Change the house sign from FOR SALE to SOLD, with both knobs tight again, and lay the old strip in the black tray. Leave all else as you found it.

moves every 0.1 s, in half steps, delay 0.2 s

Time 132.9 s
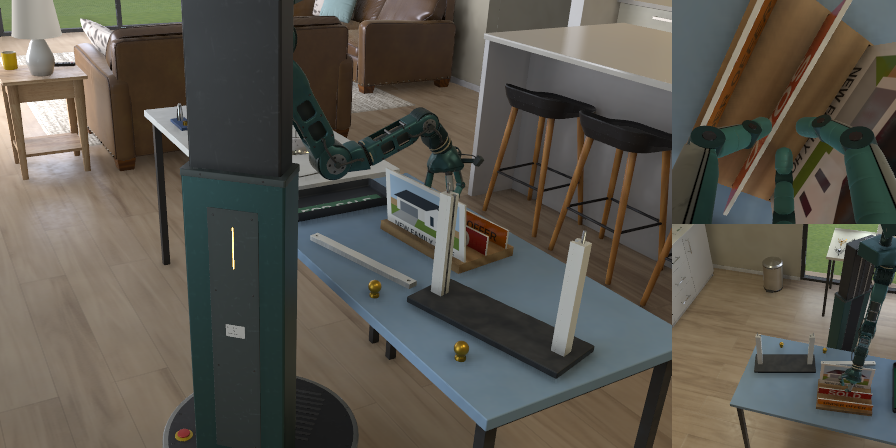C525 R580699713510598484418500443029t500477653i520511653m480511652e500660689

R500502500
R500512500
R500526500
R500540500
R500550500
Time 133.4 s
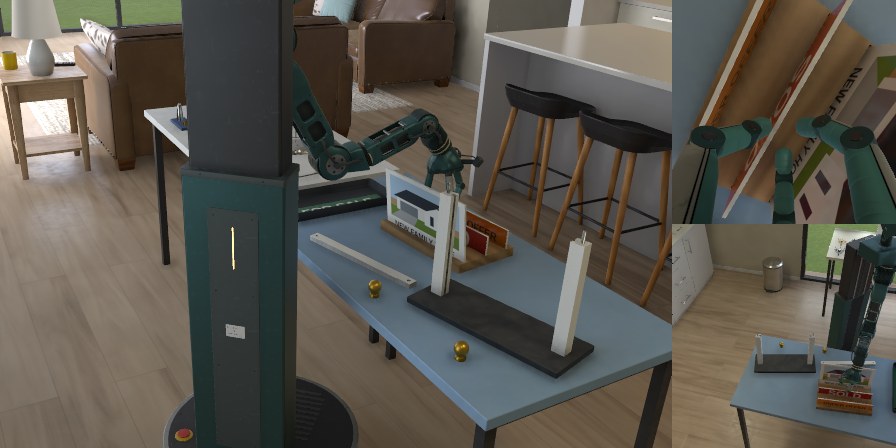C525 R580701713511598484418500443029t500477653i520511653m480511652e500661689

R500544500
R500532500
R500516500
hold
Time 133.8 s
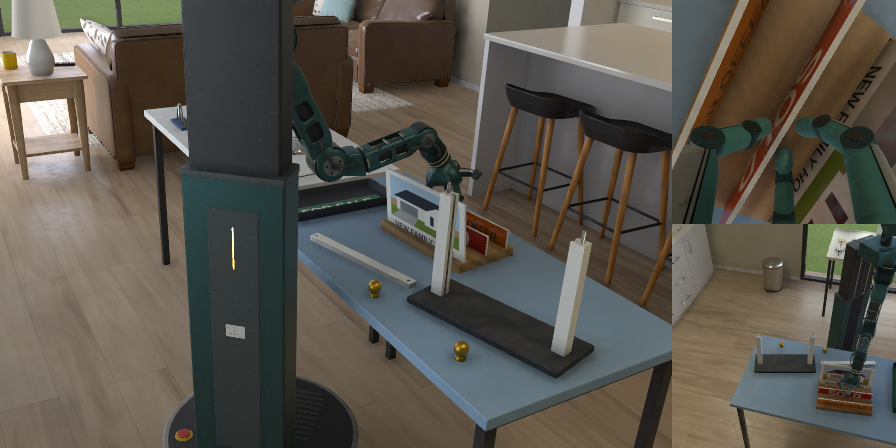C525 R581710713511598484418500443029t500477653i520511653m480511652e499661688

hold
Rt500504500i498499500m502499500
Rt500506500i496497500m504498500
hold
Rt500506500i495497500m504497500
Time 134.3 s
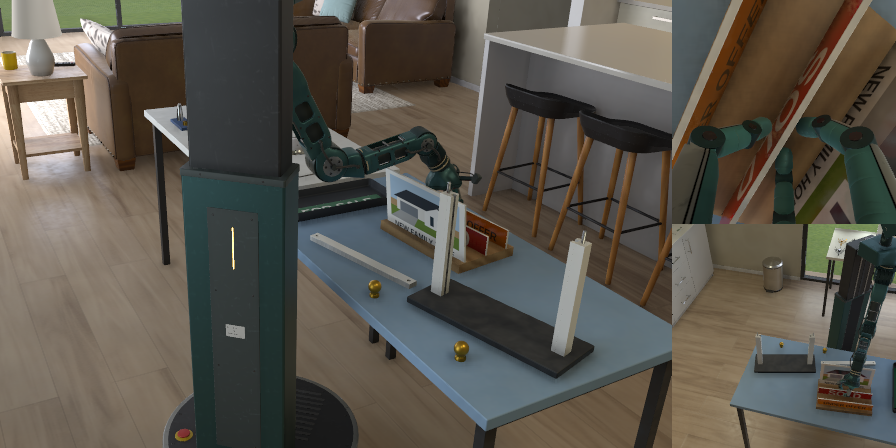C525 R581711713511598484418500443027t500479653i519511653m481511652e499661688

Rt500506500i495497500m504497500
Rt500506500i495497500m504497500
Rt500506500i495497500m504497500
Rt500501500i495497500m505497500
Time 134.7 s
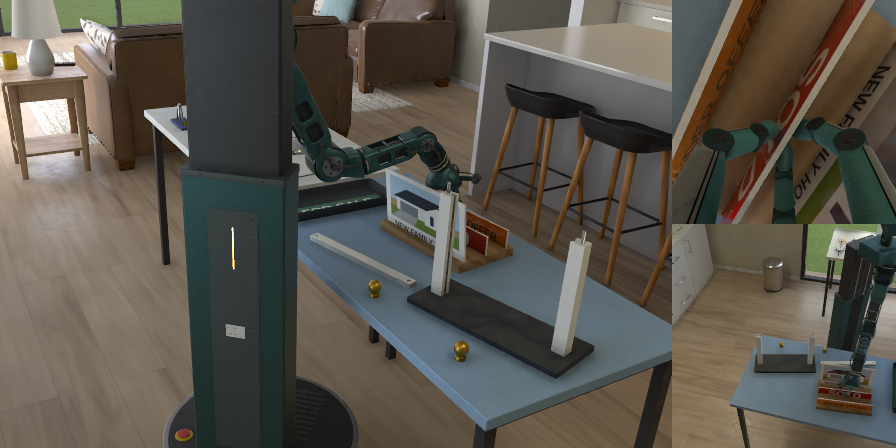C525 R581711713511598484418500443014t500486653i514508653m486508653e499661688

Rt500500499i494496499m501500500
Ri493496498
R500502500i493496498
Rt500515493i484491490m516491491
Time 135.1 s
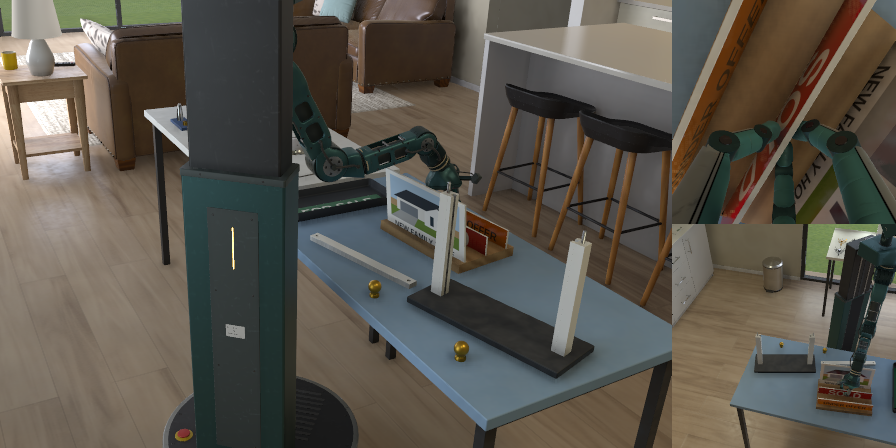C525 R581711713511598484418500443010t500486654i510506654m488507653e499661688

Rt500527484i471483476m530483477
Rt500535475i463479461m537479464
Rt500535475i465480463m532481469
Ri466480465m531482470
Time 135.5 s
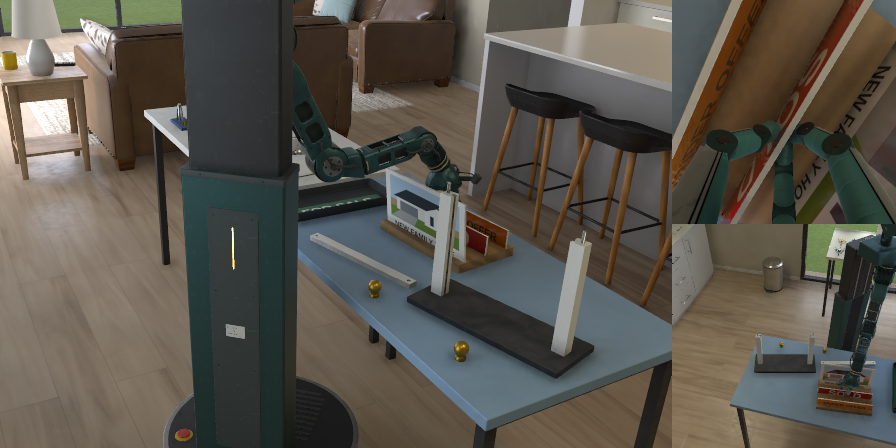C525 R581711713511598484418500443001t500487653i506503652m494503650e499661688

Rt500534476m532481469
hold
hold
R500482500
R501464499
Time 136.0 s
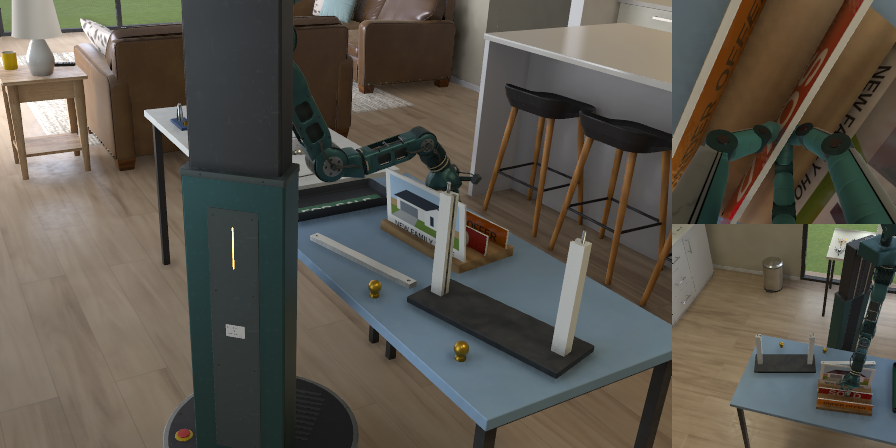C525 R581711713511598484418500443000t500487653i505503651m494503650e499661688

R503448491
R508442480i467480466
R514430459500498500500
R518422440500496500500
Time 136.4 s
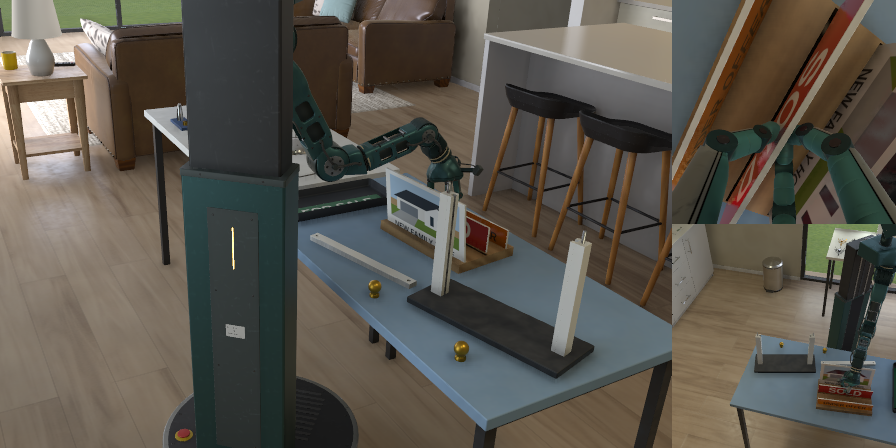C525 R581702711511598484418500443000t500487653i505503651m494503650e500661688

R521420429500496500500
R521422426
R520422423500498500500
R519424419
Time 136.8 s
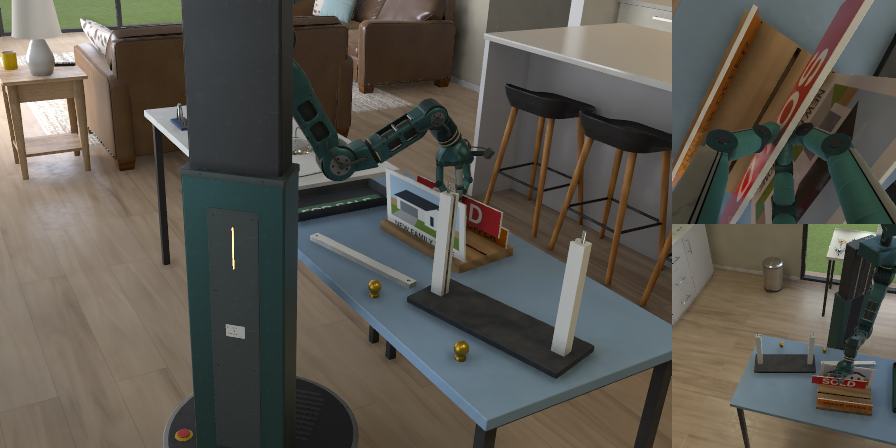C525 R585685697512598485419500441000t500487653i505503651m494503650e506658684

R517426417499498501500
R516428416t500535475i467480467
R515430415500498500500
R515432415
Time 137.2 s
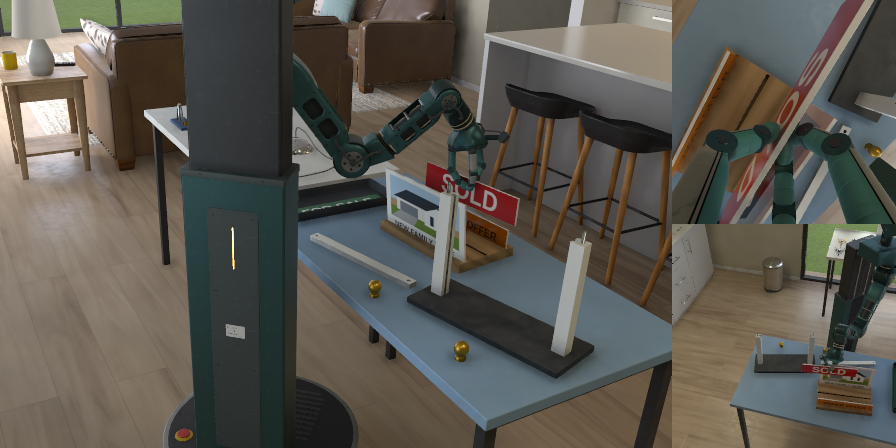C525 R589670679512598485420500440000t500487653i505503651m494503650e515653676

R514432412501498501500
R513434410501498501500
R512438409
R510440408500498500500i468480467
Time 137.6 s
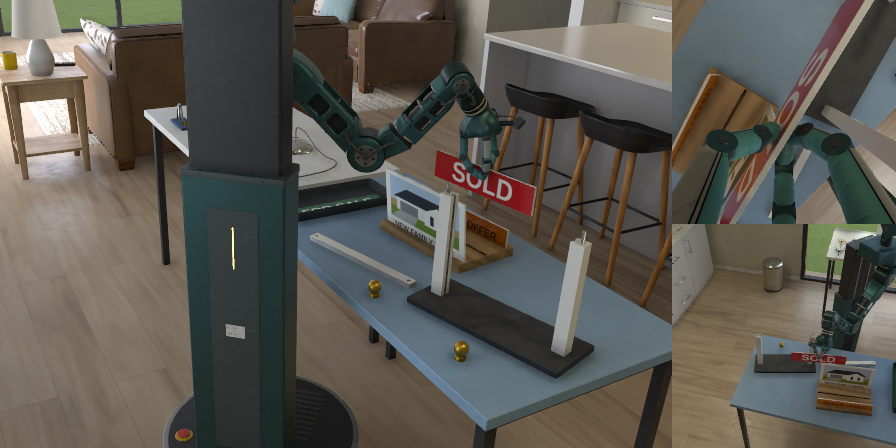C525 R592655661511598486421500439000t500487653i505503651m494503650e524644665

R510440405i468480468
R509444404500498500500i468480468
R507448402500498500500i468480468
R506452401500496500500i468480468
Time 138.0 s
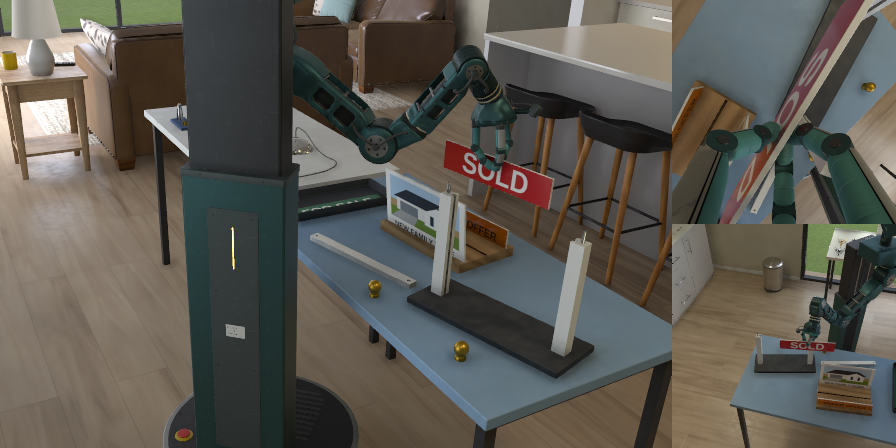C525 R594643640512598486422501437000t500487653i505503651m494503650e530634652

R503456398501496499500i468480468
R501464397501496499500i468480468
R498476397499494499500i468480468
R497492407497492497500i468480468
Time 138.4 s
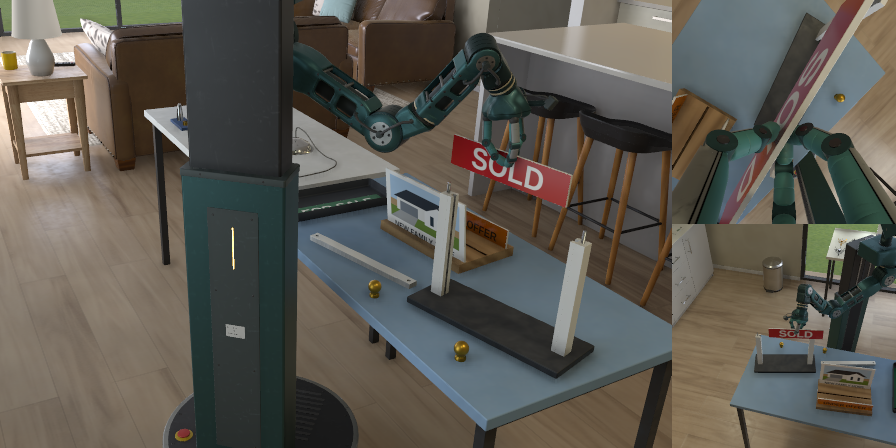C525 R594634619512599488424501435000t500487653i505503651m494503650e531622638

R498514435497494497500i468480468
R499528466499496499500i468480468
R500526489i468480468
R500516497t500535474i468480468
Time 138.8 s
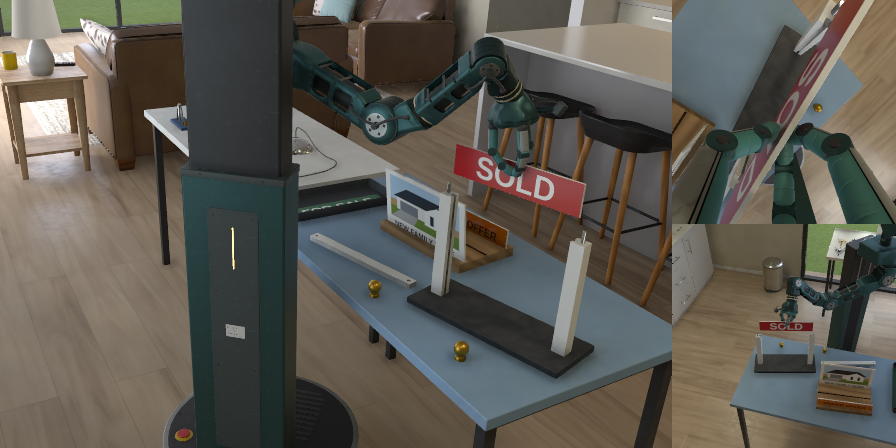C525 R594636604514598487427501432000t500487653i505503651m494503650e529618630

R499506501i468480468
R499502501i468480468
Ri468480469
Ri469480469
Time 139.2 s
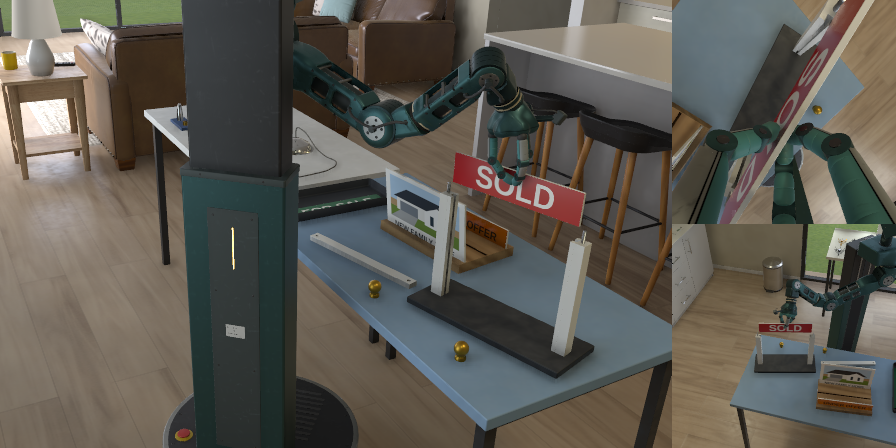C525 R594638604514598487427501432000t500487653i505503651m494503650e528619630

Ri469480469
R500506500i469480469
R500512500i469480469
R500516500499498501500i469480469
R500516500i469480469
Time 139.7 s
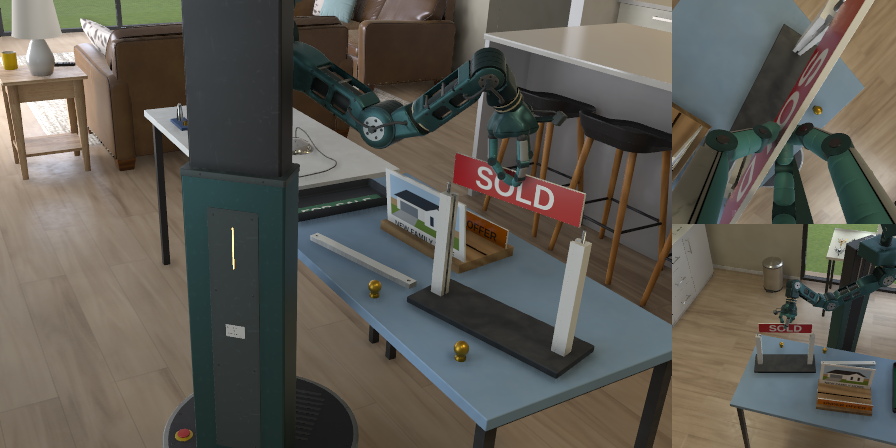C525 R594639604514598487427501432000t500487653i505503651m494503650e528620631

R501516501i469480469
R501516501i469480469
R500514500i469480469
R500514500i469480469
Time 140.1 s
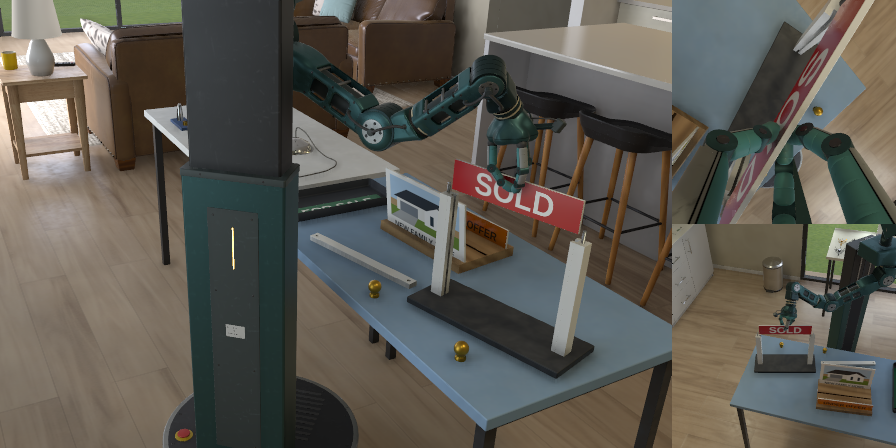C525 R594643604513598487428500431000t500487653i505503651m494503650e528621631

R500512500i469480469
R500512500i469479470
R500510500i469479470
R500510500t499536474i469479470
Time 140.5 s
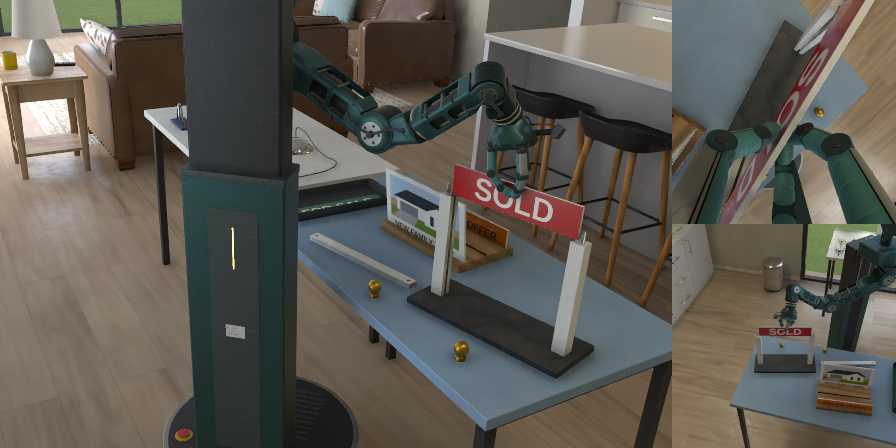C525 R594646604513598487428500431000t500487653i505503651m494503650e527623632

Rt499536474i469479470
Rt499536474i469479470
Rt499536474i469479470
Rt499536474i469479470m532481468
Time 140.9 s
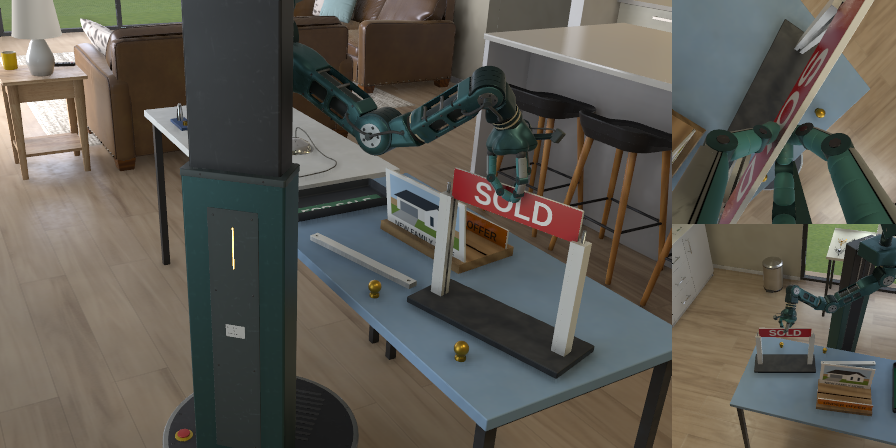C525 R594647604513598487428500431000t500487653i505503651m494503650e527624632

R497500500t499536474i470479470
R497512500t499536474i470479470
R500528500i470479470
R500548500t499536474i470479471
R500562500t499536474i470479471
R500572500t499536474i470479471
